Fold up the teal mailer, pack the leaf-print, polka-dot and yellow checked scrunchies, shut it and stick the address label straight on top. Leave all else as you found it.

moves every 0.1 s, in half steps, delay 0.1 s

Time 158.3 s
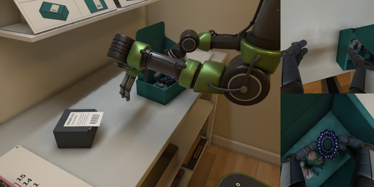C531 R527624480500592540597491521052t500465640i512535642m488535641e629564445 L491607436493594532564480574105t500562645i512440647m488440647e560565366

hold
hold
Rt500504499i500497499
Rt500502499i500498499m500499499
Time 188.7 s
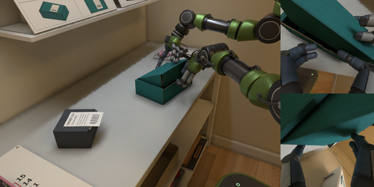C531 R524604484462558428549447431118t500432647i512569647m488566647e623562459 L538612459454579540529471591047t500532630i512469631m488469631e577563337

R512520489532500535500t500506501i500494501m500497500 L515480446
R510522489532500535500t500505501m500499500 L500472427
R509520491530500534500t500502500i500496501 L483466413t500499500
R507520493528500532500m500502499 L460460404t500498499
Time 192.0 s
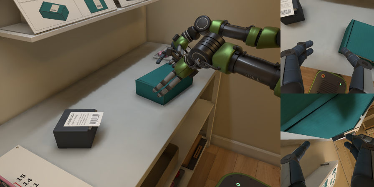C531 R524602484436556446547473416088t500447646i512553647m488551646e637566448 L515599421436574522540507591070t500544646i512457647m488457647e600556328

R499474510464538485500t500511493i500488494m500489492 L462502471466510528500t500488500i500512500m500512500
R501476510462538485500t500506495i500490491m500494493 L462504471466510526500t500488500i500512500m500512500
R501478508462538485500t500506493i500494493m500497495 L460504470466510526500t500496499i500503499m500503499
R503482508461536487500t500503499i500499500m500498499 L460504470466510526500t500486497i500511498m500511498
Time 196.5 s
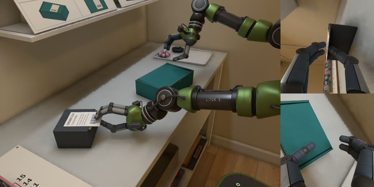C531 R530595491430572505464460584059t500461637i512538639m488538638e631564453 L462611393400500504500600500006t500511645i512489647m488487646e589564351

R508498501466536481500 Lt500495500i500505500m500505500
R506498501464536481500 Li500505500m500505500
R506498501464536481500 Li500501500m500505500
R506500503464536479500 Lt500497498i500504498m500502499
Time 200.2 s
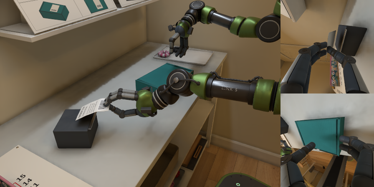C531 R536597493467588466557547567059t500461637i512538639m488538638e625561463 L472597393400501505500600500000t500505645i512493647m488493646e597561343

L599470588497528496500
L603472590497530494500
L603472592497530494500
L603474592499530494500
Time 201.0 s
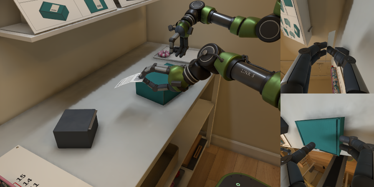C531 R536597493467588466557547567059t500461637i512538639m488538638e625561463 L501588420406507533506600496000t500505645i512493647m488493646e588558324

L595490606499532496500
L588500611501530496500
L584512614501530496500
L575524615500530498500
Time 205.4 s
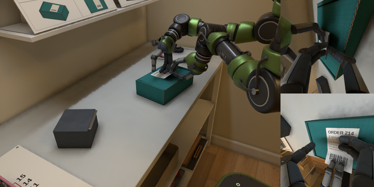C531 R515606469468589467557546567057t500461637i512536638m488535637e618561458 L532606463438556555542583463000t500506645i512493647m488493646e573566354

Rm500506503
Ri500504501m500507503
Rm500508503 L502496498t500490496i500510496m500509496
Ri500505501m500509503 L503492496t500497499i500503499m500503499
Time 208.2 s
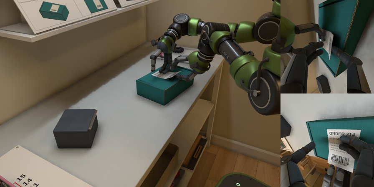C531 R514606468468589467558546567059t500461637i512538638m488537638e618561457 L534604461438556555542583464020t500519645i512482647m488482647e573566352

Ri500503502
L504500497t500501500
Ri500503501 Lt500502500
hold
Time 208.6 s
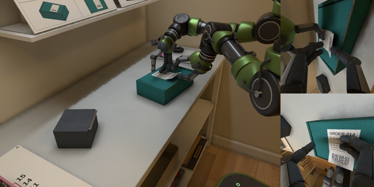C531 R514606469467589467558546567060t500461637i512538639m488538638e618560457 L535603460438556555542583463017t500517645i512482647m488482647e573566351

hold
L502500498t500501500
L504500497
L507500495
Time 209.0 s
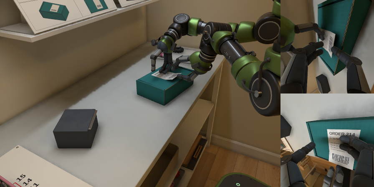C531 R514606469468589467558546567060t500461637i512538639m488538638e618560457 L535604460438556555542583463019t500519645i512482647m488482647e573566351

L509500493
hold
Rm500514501
hold
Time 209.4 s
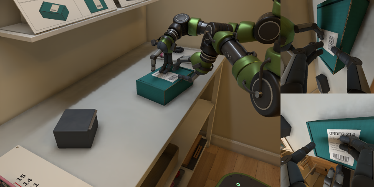C531 R514606469468589467558546567060t500461637i512538639m488538638e618560457 L536604459438556555542583463020t500519645i512482647m488482647e573566350

Ri500502500
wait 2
Rm500514502 L512498489
L523496479502500502500
L531492462
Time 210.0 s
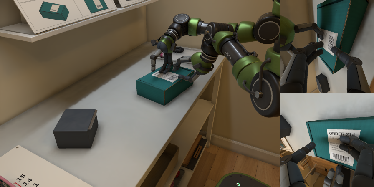C531 R514606469468589467558546567060t500461637i512538638m488538638e618560457 L536604459438556555542583463020t500519645i512482647m488482647e573566350

R504508501 L529490449t500504500i500496500m500496500
R506500499i500502501 L505482436502500502500t500512500i500487500m500487500
R506488497 L476476424t500516500i500484500m500484500
R508478497m500513502 L451468415
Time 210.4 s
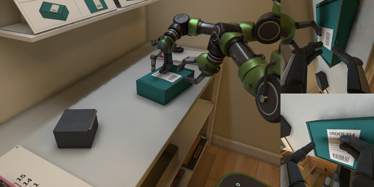C531 R514606469468589467558546567060t500461637i512538638m488538638e618560457 L540602453437555555541584464027t500523645i512479647m488479647e573564343

R511472493i500499500 L440466409502500502500
R524476483m500505500 L436464409
R538484469m500495499 L434466408
R550496456m500489498 L434464408
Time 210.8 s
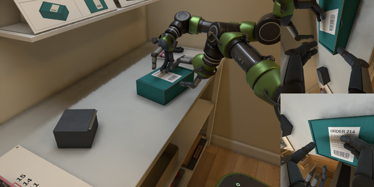C531 R515603468467588466557547567066t500461637i512539639m488550640e620561457 L532598440437554556541584464052t500535645i512466647m488466647e578561331

R552504455m500489498 L432466408
R543512463m500492499 L434464408
R529522476 L435468415502500502500
R516528486 L452474437
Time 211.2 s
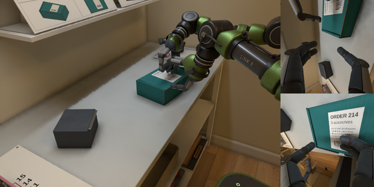C531 R523603462467588466557547567061t500461637i512538639m488539638e627564452 L521592426437554556541584464053t500535645i512466647m488466647e591558326

R509530493 L473486462
R504522497
hold
R502502498
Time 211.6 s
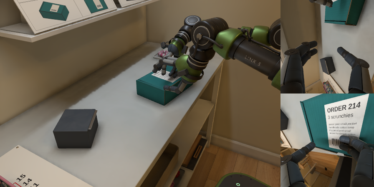C531 R524606460467588466557547567059t500461637i512537638m488537638e629564451 L515589418437553557540585465053t500535645i512466647m488466647e600556329

R502494498
R500482498
R502468498m500501500
R508452503m500501500
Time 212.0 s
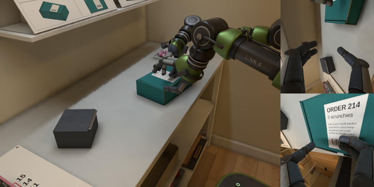C531 R525606460467588466557547567059t500461637i512537638m488537638e629564451 L515589418437553556540585465053t500535645i512466647m488466647e600556329

R518444513
R544444532
R569446554
R589450570
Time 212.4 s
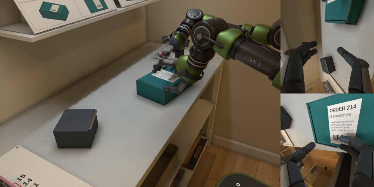C531 R526599461467588466557547567059t500461637i512538639m488538638e630564451 L515589418437553556540585465053t500535645i512466647m488466647e600556329

R601450578
R604450581
R606452581
R604452581
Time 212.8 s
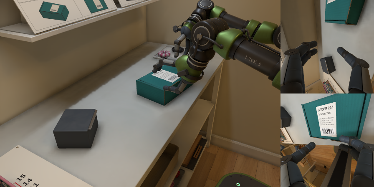C531 R540591473467588466557547567059t500461637i512538639m488538638e636565450 L515589418437553556540585465053t500535645i512466647m488466647e600556329

R601454576
R575466556
hold
R520490513
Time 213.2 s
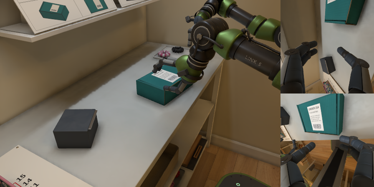C531 R555584484467588466557547567059t500461637i512538639m488538638e638565451 L515589418437553556540585465053t500535645i512466647m488466647e600556329

R508496503
hold
hold
R467510490
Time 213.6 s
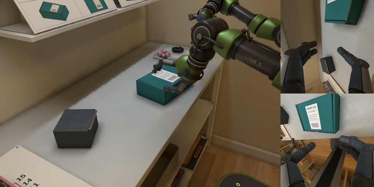C531 R558583486467588466557547567059t500461637i512538639m488538638e638565452 L515589418437553556540585465053t500535645i512466647m488466647e600556329

R432520479
R403530469
R390534465
R386536463
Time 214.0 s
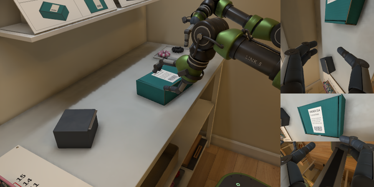C531 R548586483468588466557547567059t500461637i512538639m488538638e636565453 L515589418437553556540585465053t500535645i512466647m488466647e600556329

R386536463
R386536463
R386536463
R388536461
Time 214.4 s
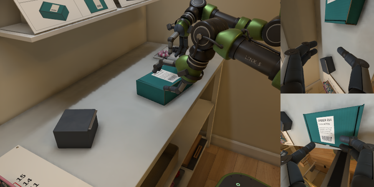C531 R531592478468588466557547567059t500461637i512538639m488538638e628563457 L515589418437553556540585465053t500535645i512466647m488466647e600556329

R394538464
R416544467
R441550472
R468548480
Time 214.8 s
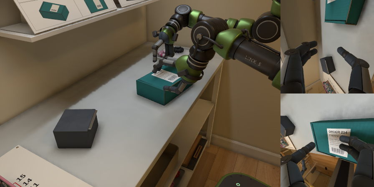C531 R515598473468588466557547567059t500461637i512538639m488538638e618560459 L515589418437553556540585465053t500535645i512466647m488466647e600556329

R487542490
R497534496
R500528498
hold
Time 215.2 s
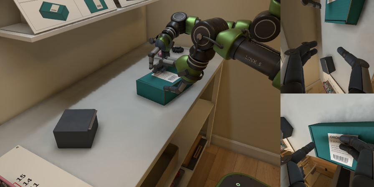C531 R512605471467588466557547567059t500461637i512538639m488538638e615559459 L515589418437553556540585465053t500535645i512466647m488466647e600556329

hold
R502498498i500501500
R502488498
R502476498
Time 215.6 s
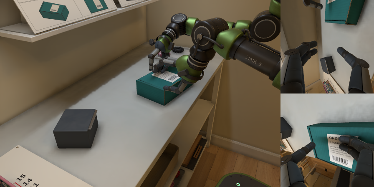C531 R512606471467588466557547567059t500461637i512537638m488537638e615559459 L515589418437553556540585465053t500535645i512466647m488466647e600556329

R504462501
R519450509
R538444517
R566444533
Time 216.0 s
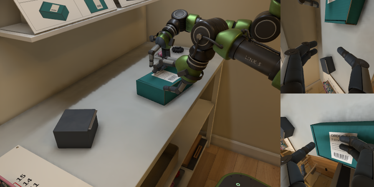C531 R513601472467588466557547567059t500461637i512538638m488538638e616560459 L515589418437553556540585465053t500535645i512466647m488466647e600556329

R589448544
R608452555
R615454558
R619456558
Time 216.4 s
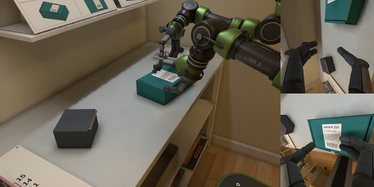C531 R526593478467588466557547567059t500461637i512538638m488538638e623562458 L515589418437553556540585465053t500535645i512466647m488466647e600556329

R619456560
R617454560
R613458558
R583468541
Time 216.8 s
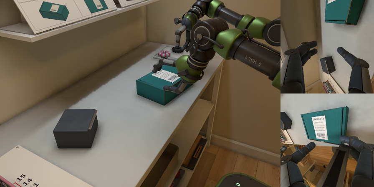C531 R543586487467588466557547567059t500461637i512538638m488538638e630564457 L515589418437553556540585465053t500535645i512466647m488466647e600556329

R551482523
hold
hold
hold
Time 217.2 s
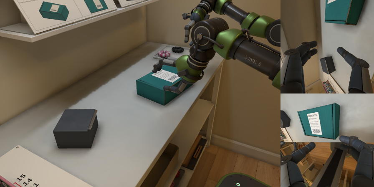C531 R552583491467588466557547567059t500461637i512538638m488538638e633564457 L515589418437553556540585465053t500535645i512466647m488466647e600556329

hold
hold
hold
hold
